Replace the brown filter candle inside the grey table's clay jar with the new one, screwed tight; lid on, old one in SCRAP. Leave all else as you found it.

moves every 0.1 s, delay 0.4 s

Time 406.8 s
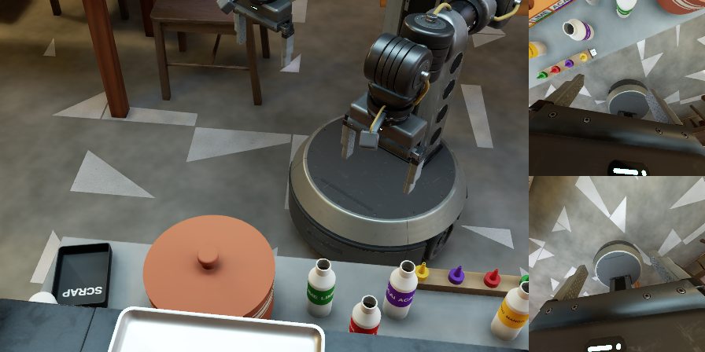C548 R501689504500600500425500566110e521650577 L548686417500600500425500566110e597639477

hold
B500500495
B500500482
B500500464
R499500501 L498500501 B500500447
R498500502 L497499502 B500500436
B500500431
B500500431
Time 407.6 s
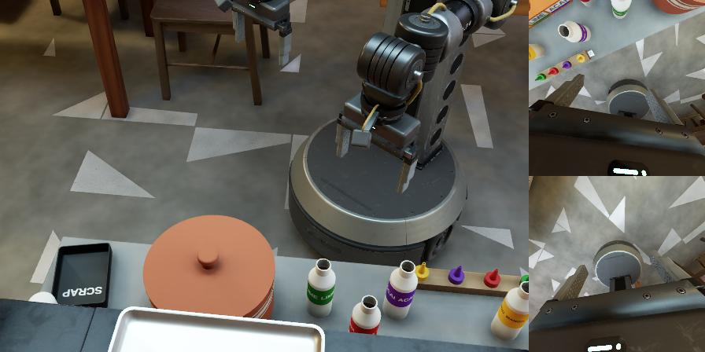C548 R499689506500600500427500569110e521650578 L544686418500600500427500569110e595639477

L500500500 B500500436
B500500446
L501500499 B500500460
B500500479
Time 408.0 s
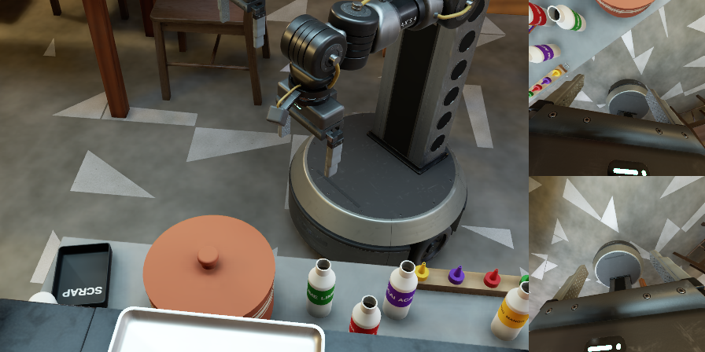C548 R488689525500600500441500581110e523650590 L516686430500600500441500581110e579639478

R501500499 B503500493
R501500498 L502500498 B510500500
B520500501
B530500500
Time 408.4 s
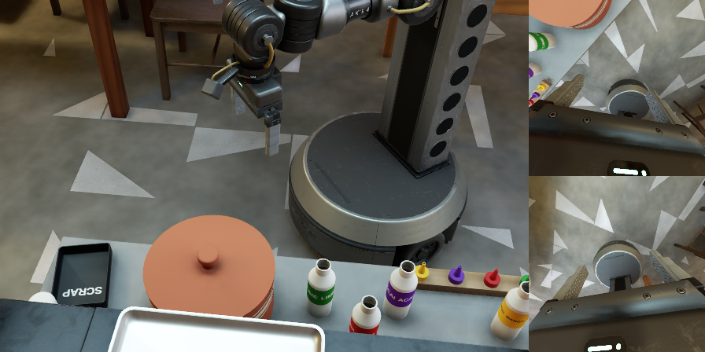C548 R482689540500600500453500588110e527650601 L496686442500600500453500588110e564639481

B540500500
L498502500 B549500499
B557500499
B563500499
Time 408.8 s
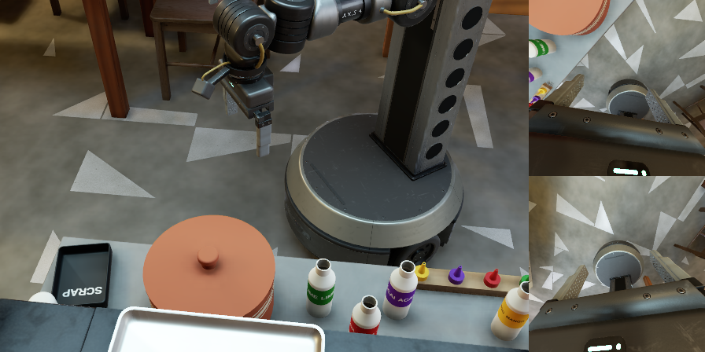C548 R479689538500600500453500588110e524650600 L492686440500600500453500588110e559639480

B567500499
B570500498
B572500498
B573500498
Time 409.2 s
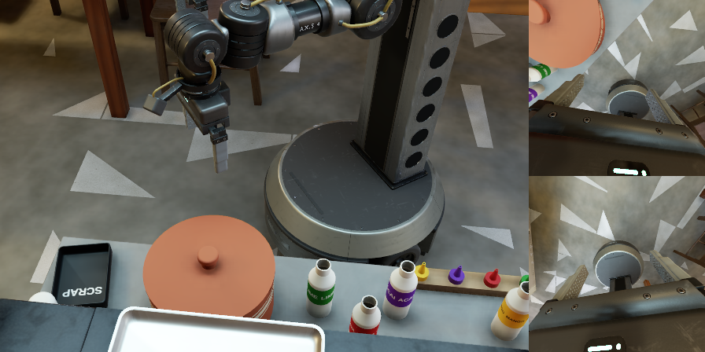C548 R460689528500600500453500588110e507650591 L473686430500600500453500588110e543639471

B571500498
B568500498
B564500499
B559500499
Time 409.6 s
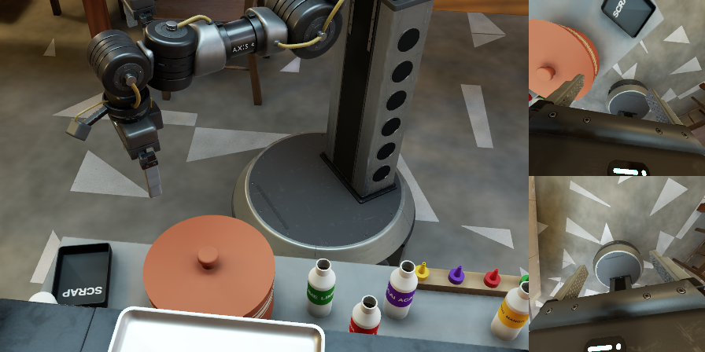C548 R434689515500600500454500589110e482650578 L447686417500600500454500589110e517639458

B552500499
B544500499
B533500499
B524500499
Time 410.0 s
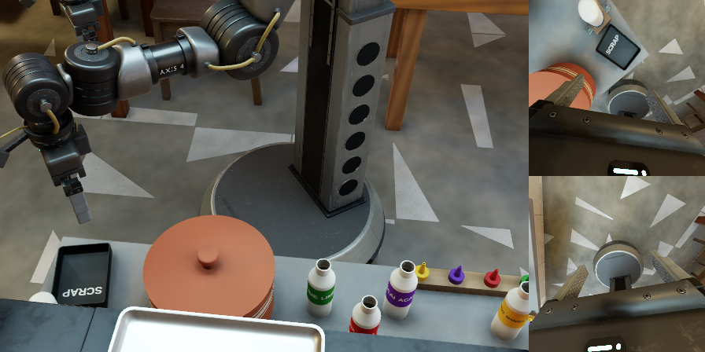C548 R409689503500600500454500589110e457650565 L422687405500600500454500589110e492639445

B514500500
B505500502
B500500508
B499500518
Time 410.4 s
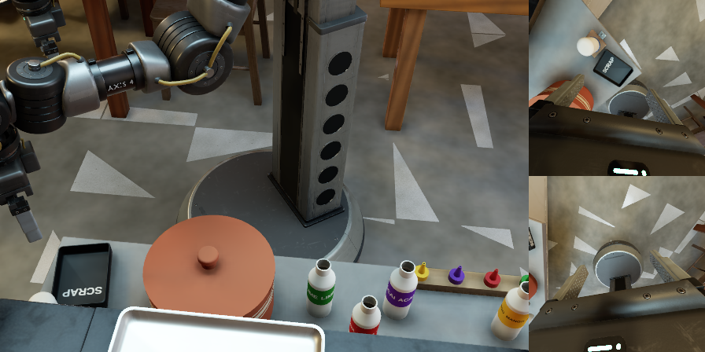C548 R394690495500600500454500589110e441650557 L406687397500600500454500589110e475639437

R501499500 B499500530
L501500498 B500500540
R500500498 B500500549
B500500557
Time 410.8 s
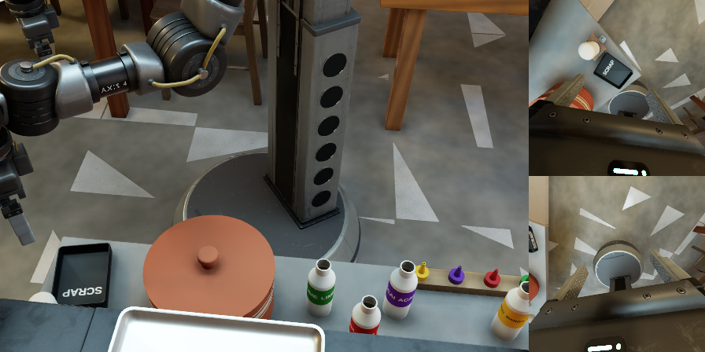C548 R393689493500600500453500588110e437650555 L406686396500600500453500588110e472639435

L501500500 B500500565
B500500571
R501500500 L501500500 B500500577
R501500499 B500500580
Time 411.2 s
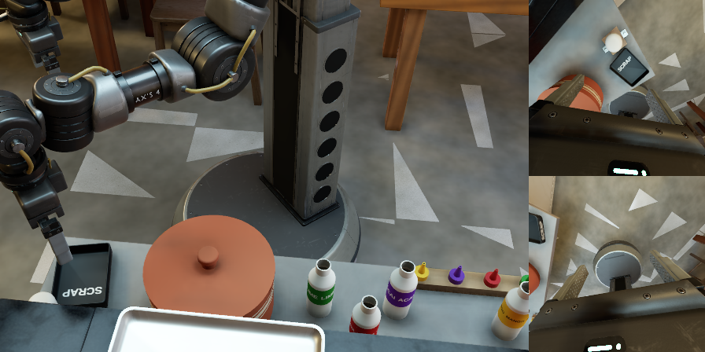C548 R397689480500600500443500582110e435650548 L423686385500600500443500582110e482639432

L501500500 B500500583
B500500585
B500500586
B500500585
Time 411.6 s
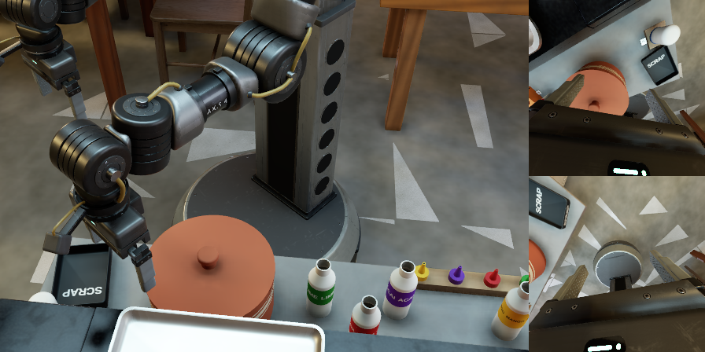C548 R409689460500600500427500569110e432650534 L454686371500600500427500569110e501639430

B500500583
B500500579
B500500574
B500500569
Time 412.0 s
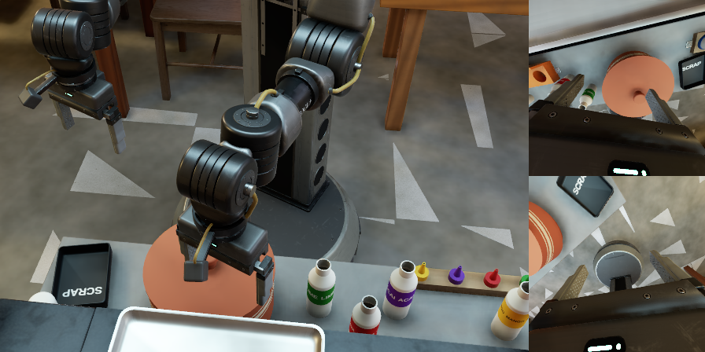C548 R428689439500600500413500549110e432650517 L493686364500600500413500549110e524639433

B500500560
R499500501 B500500553
L499500500 B500500544
L498500500 B500500534
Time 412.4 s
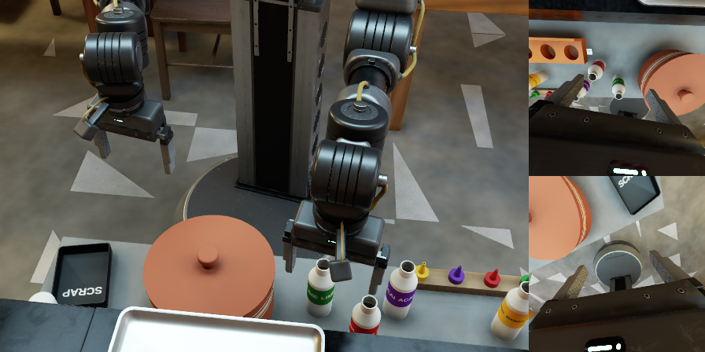C548 R449689425500600500404500529110e436650501 L529686366500600500404500529110e545639440

R499500500 B500500525
B500500513
R498500500 L498499499
hold
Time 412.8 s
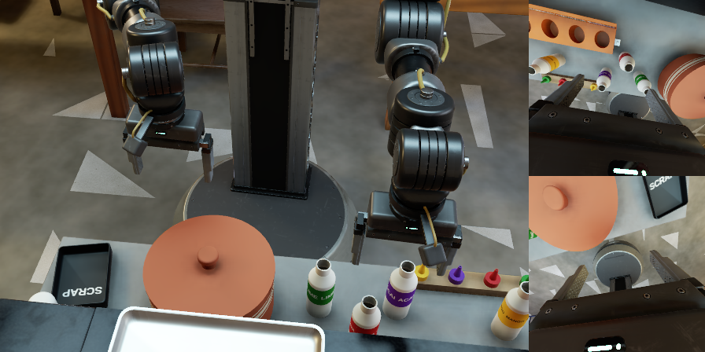C548 R464689419500600500401500515110e440650492 L551687372500600500401500515110e558639448

hold
hold
hold
hold
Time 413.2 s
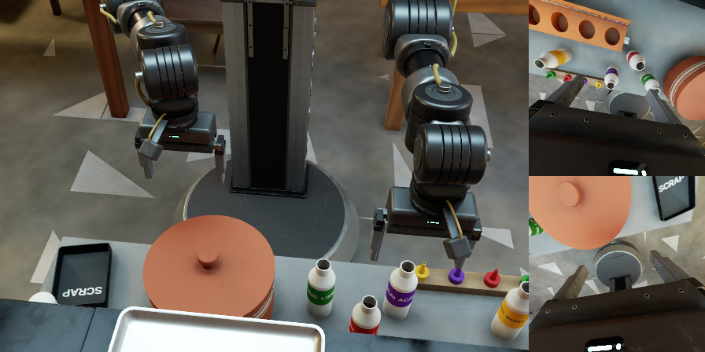C548 R468689417500600500401500511110e442650489 L556686373500600500401500511110e561639451

hold
hold
hold
Le496497496
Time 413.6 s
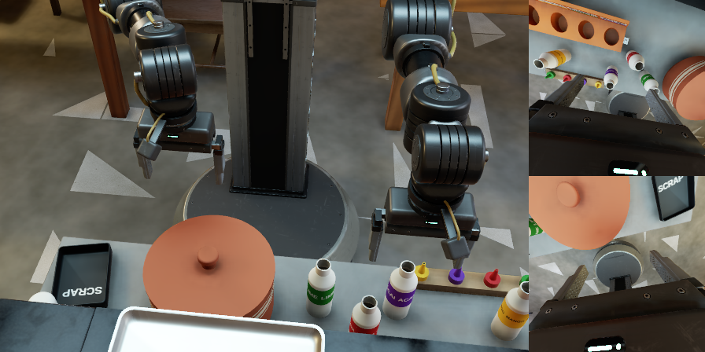C548 R468689417500600500401500512110e442650489 L556686373500600500401500511110e561639450

hold
Le496495492
hold
Le499493490
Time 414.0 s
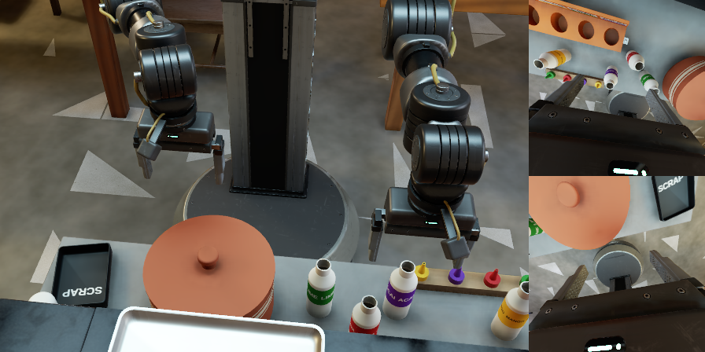C548 R468689417500600500401500512110e442650489 L556686373500600500401500512110e561639450

Le500491489
Le502490487
Le503491488
Le504490487
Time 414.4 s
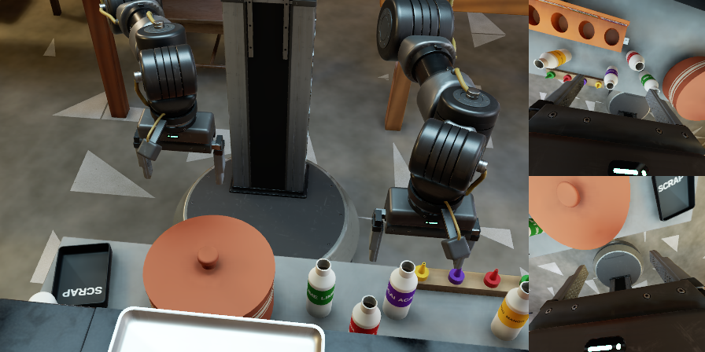C548 R468689417500600500401500512110e442650489 L556686373500600500401500511110e560638448

Le505489486
Le507488486
Re504500502
Re509500504
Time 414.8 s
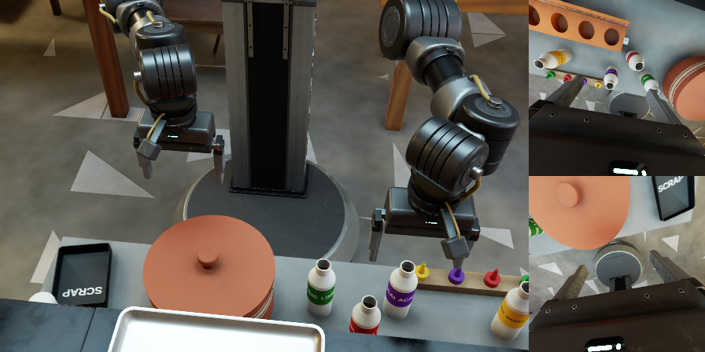C548 R468689417500600500401500512110e442650489 L556686373500600500401500511110e560634444

Re512501504
Re512500503
Re512499503
R498500498499500501460 L500499498499500499460
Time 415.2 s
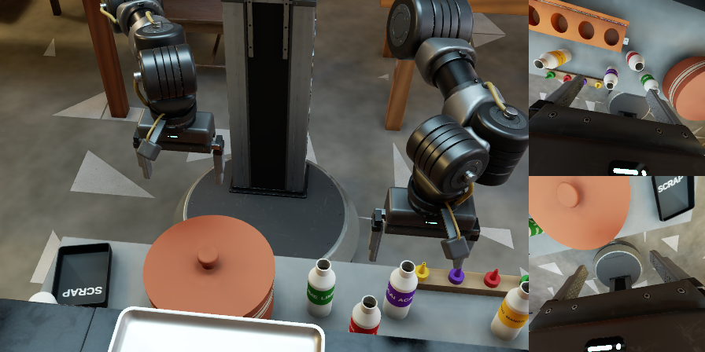C548 R468689417500600500401500511110e442650489 L556686373500600500401500511110e563631439

R497500494496500503500 L499500494497500497460
R493499487492499505500 L498500489494500494460e514499498
R490498480488498507500 L496501484491501490460
R488498474485498508500 L494501480488501489464
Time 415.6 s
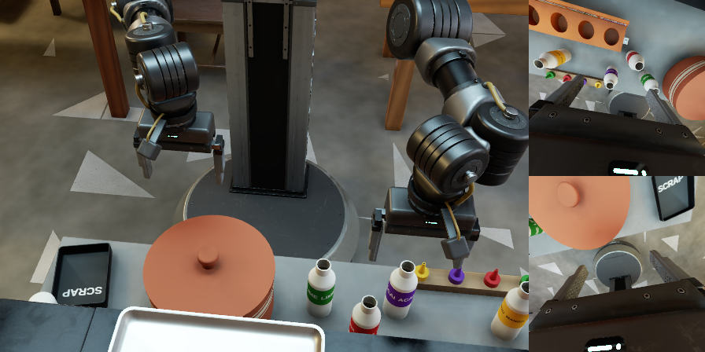C548 R468689417500600500401500512110e447650490 L556686373500600500401500511110e562631439

R488497472482497509500 L488503478485502489500
R489497472481495508500 L483503478482504491500
R490497473481493505500 L478504479481506494500
R492497474481492503500 L474504482482508498500
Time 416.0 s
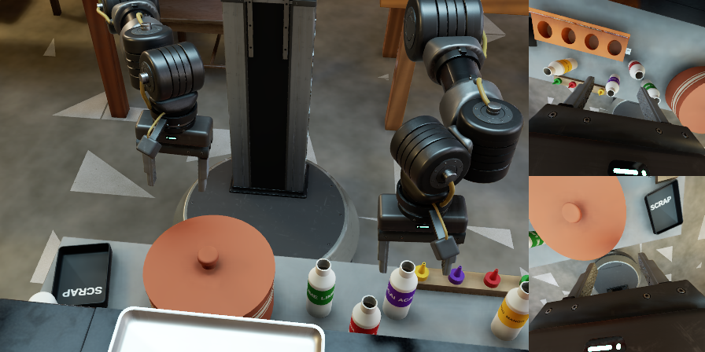C548 R465689411492599488401493510070e441650489 L555686368510599490401511511071e567630438

R493496475482490501500 L469504485483511502500
R493495478484488498500e453478482 L466503491485512506500
R491494480486485495500e457480491 L465502497489514510500
R487493484491483493500e465489505 L466499506496514513500
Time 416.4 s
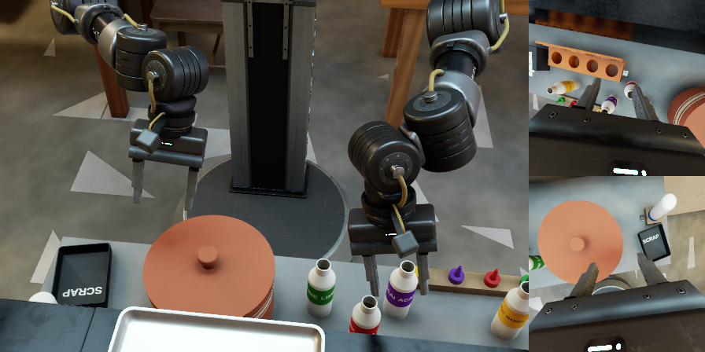C548 R460688400483591462401485506070e423647481 L547688360519592466404525512055e576629438

R480489488497482492500e480501518 L469495514502513514500
R474485494503485491500e493506517 L474491519507510513500
R471482500508490493500e497499501 L482489520511506510500
R472482504512493495500e492486481 L487488520512503507500
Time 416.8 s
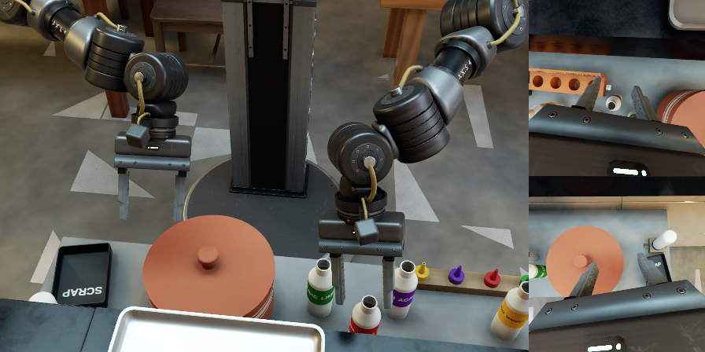C548 R456686392494581441401487492070e404638475 L534690357504586449405519525055e583628438

R474483504512496496500e486477472 L490489518512502505500
R480486504510498498500e486477474 L493491514509501503500
R485488505508500499500e489480478 L496491511507500501500
R488487504507501500500e490480479 L498490510507499500500
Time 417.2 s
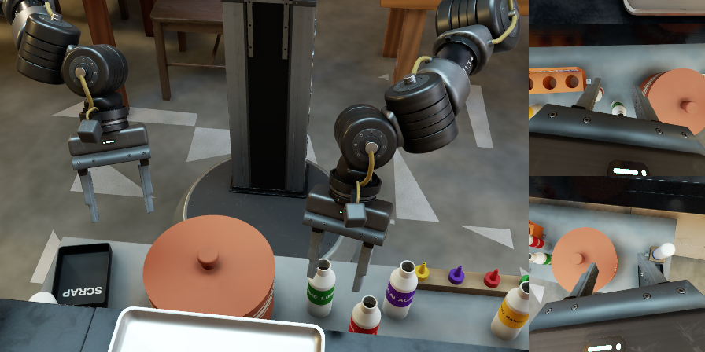C548 R446680390513583446404498474070e398639480 L525686365484590459407501537055e582631441

R489487504507501500500e486476479 L496489509506500500500e490490487
R489487503507501500500e481471480 L491486505505501501500e507476476
R488488504507501500500e478467481 L494489507505500500500e526459466
R485483506508502501500e472453476 L503489514509498498500e527449463
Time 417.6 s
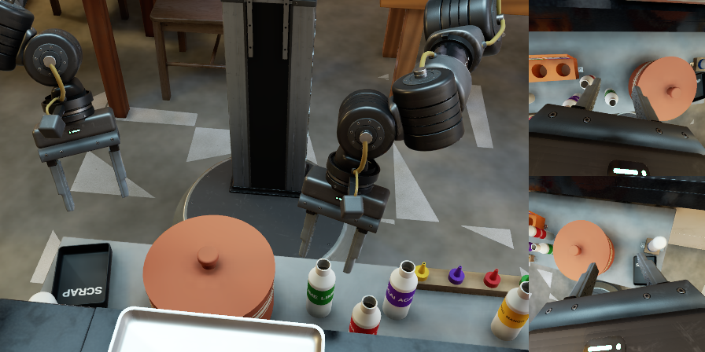C548 R439674392517589457404505472070e392630471 L523682371481593470408493538055e576631440

R481475509511503502500e468436471 L508486521512496496500e519443462
R476467511514505502500e470425470 L507478521513495494500e509436462
R472460514516507503500e476417472 L508472522513493491500e500427462
R469455517516510505500e483412476 L506467522513492489500e489424466
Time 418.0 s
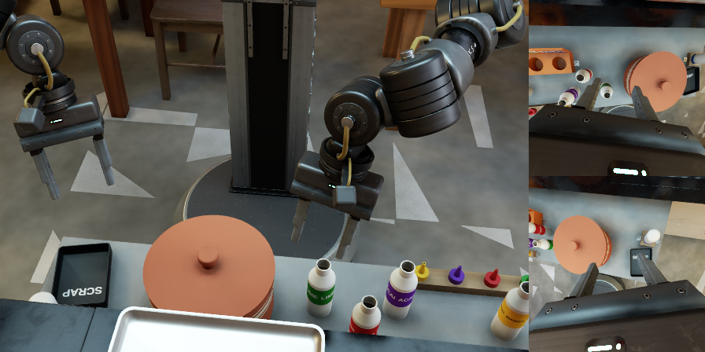C548 R434669394517592465404508474070e385620463 L520678374481595477408491537055e578622431

R468453518515512507500e489415482 L490466517511493491500e472433473
R470454518514513507500e495422489 L468469511508495494500e456446480
R477462514511510506500e500440494 L451474505e443456485
R483474510508507505500e502460496 L445479501e443461492
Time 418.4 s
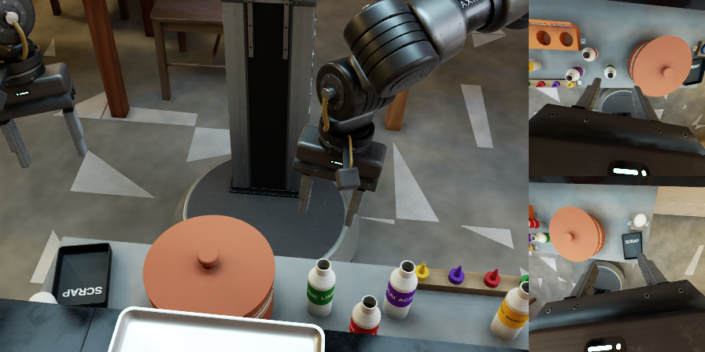C548 R424656399512598482402509483070e373592452 L523669382492599491404495528055e582597416

R491487505504504503500e502479498 L443480499e441462497
R497495502 L443481499500500500500e439465502
L446481499e441470507
R501499500 L449482499e445481511
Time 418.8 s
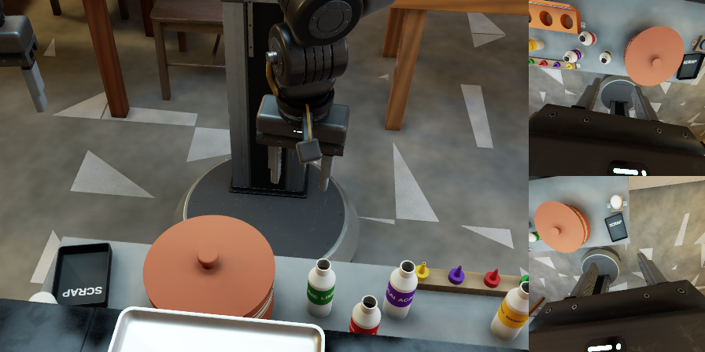C548 R414639406502600497400502500070e370562448 L511657386500600500402500522055e567575408

L460485499
L472491500
L486496500
hold
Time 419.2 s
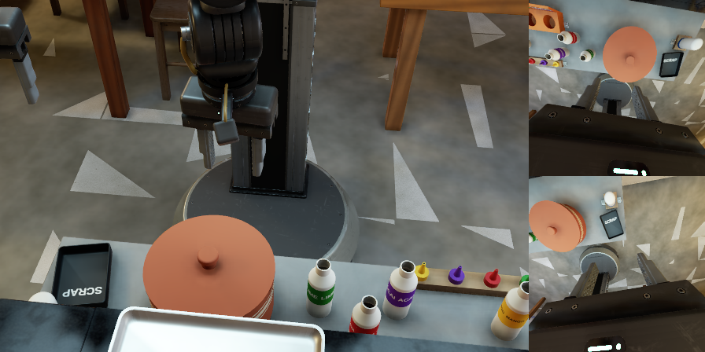C548 R412637407500600500400500503070e370557448 L488650387500600500402500522055e543561409

L500500500
hold
hold
R500501500 L500501501
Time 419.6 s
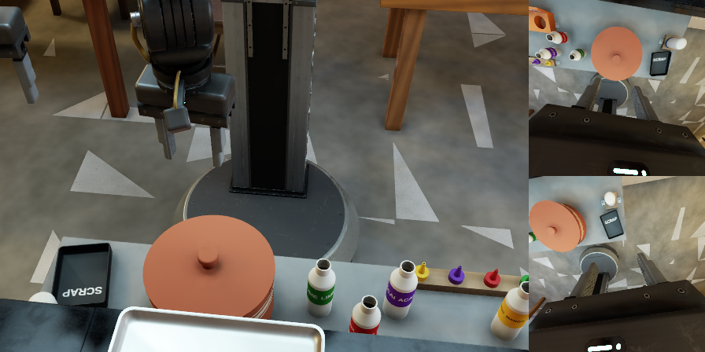C548 R412637407500600500400500502070e370556447 L478646387500600500402500522055e529558413

R500504500e500504500 L500504500e500504500
R500510500e500510501 L501510500e500509500
R500516500e499516501 L501516500e500515500
R500521500e500521500 L500521500e500520500
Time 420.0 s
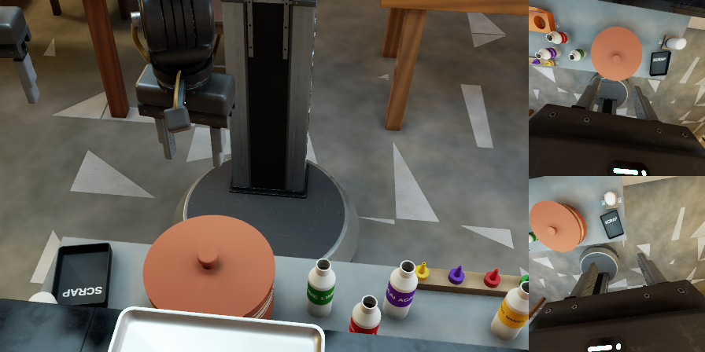C548 R412637407500600500400500502070e370556447 L478646387500600500402500522055e529558413

R500525500e500524500 L500525500e500524500
R500528500e500527500 L500528500e499528500
R500524500e500523500 L500524500e499524500
R501519500e500519500 L500520500e499519500
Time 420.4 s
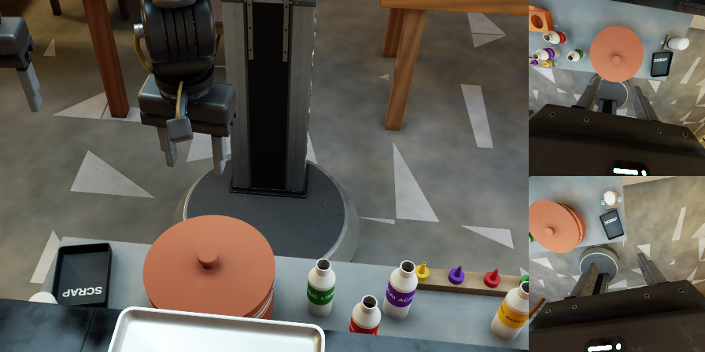C548 R412642407500600500400500502070e370560447 L478651387500600500402500522055e529562413

R501516501e500517500 L500516500e500516500
R501520501e500520500 L501519501e501520499
R500522501e500521500 L500521500e500522500
R500523500e500522500 L500523500e500523500
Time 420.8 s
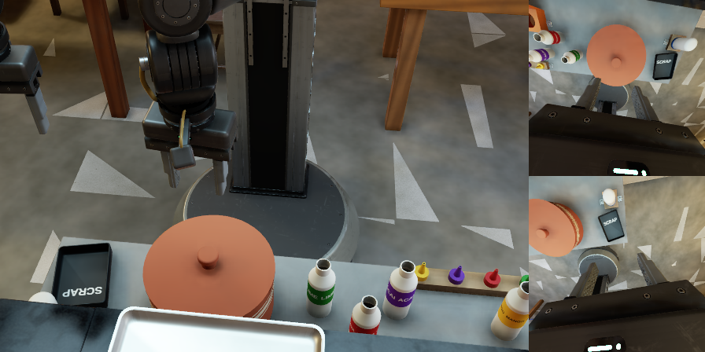C548 R412652407500600500400500502070e370570447 L478661387500600500402500522055e529572414

R500523499e500523500 L500523499e500523500
R500522500e500524500 L501523500e501523500
R500519500e500521500 L501519500e501520500
R500521500e500521500 L500521501e500521500
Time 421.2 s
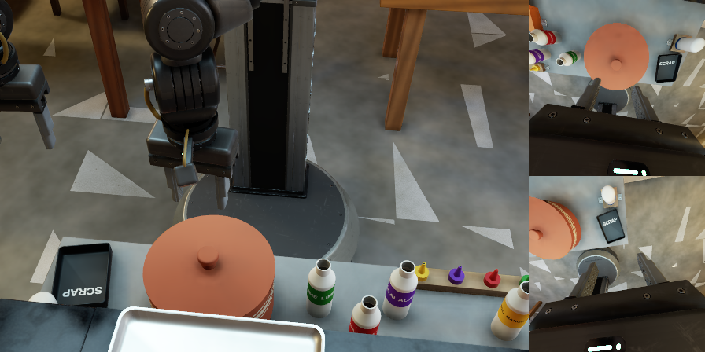C548 R412660407500600500400500502070e371578447 L478670387500600500402500522055e529580413

R500523501e500522500 L500522501e500522500
R500521500e500521500 L500521501e500521500
R500517500e500518500 L500517499e500518500
R500516500e500517500 L500517500e500517500
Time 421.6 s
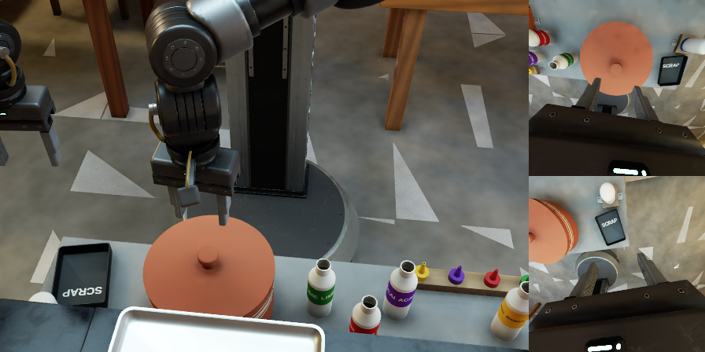C548 R412669407500600500400500502070e370587447 L478678387500600500402500522055e529589413

R501519501e500519500 L500519500e500520500
R501522500e500523500 L500522500e500523500
R500522500e500524500 L500522500e501523499
R500518499e500521500 L500519500e501520500
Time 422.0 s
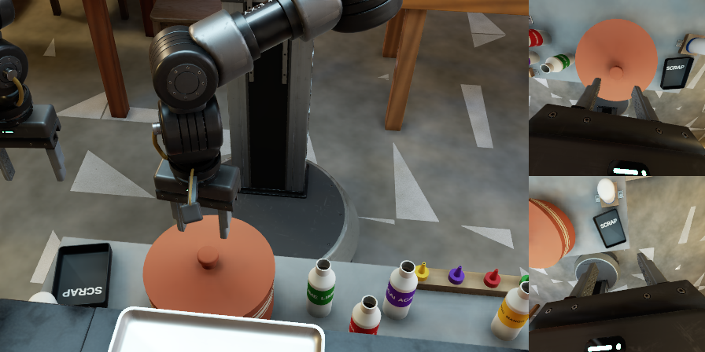C548 R412677407500600500400500502070e370595447 L478686387500600500402500522055e529597413

R500513500e500514500 L500513500e500515499
Re500508500
hold
R500501501 L501501501
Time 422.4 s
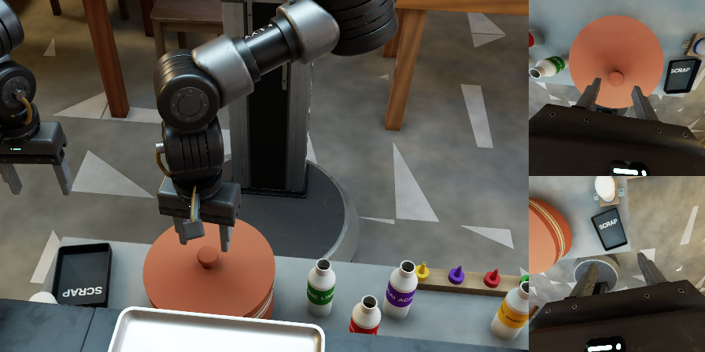C548 R412686407500600500400500502070e371604447 L478695387500600500402500522055e529605413

hold
hold
hold
L500505500
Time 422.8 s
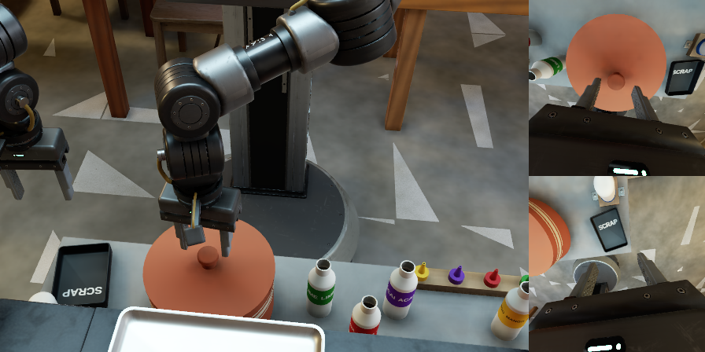C548 R412688407500600500400500502070e370608447 L478697387500600500402500522055e529609413

L501511500
L501517500
L501519500
L500517500
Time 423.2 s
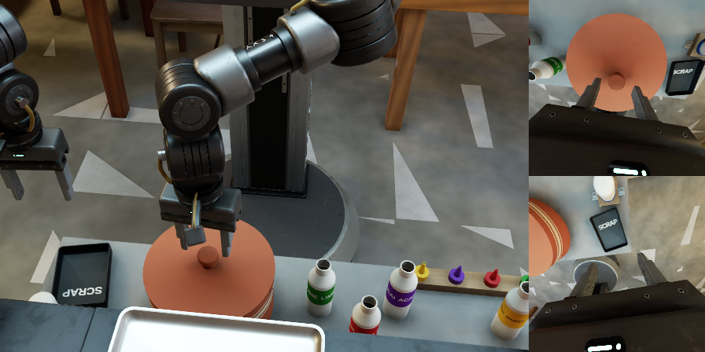C548 R412688407500600500400500502070e370608447 L478697387500600500402500522055e530609413

L500513500
L500507500
hold
hold
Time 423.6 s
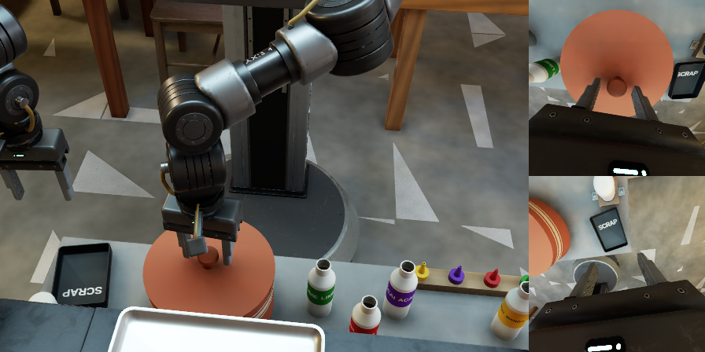C548 R412688407500600500400500502070e370608447 L478704387500600500402500522055e529613414

L500500500500500500460
L500500500500500500460
L500500500500500500460
L500500500500500500460
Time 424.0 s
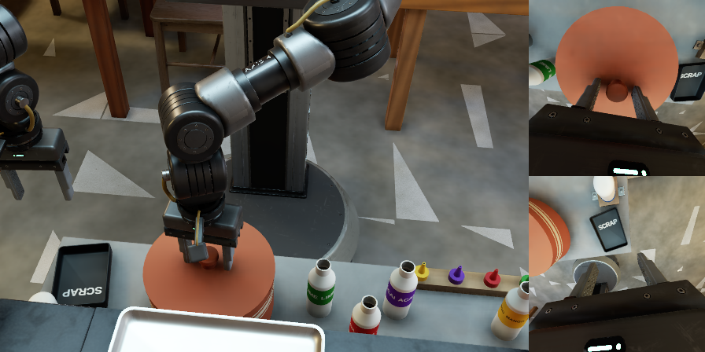C548 R412688407500600500400500502070e370608447 L478707387500600500402500522055e528616414

L500500500500500500464
hold
hold
hold
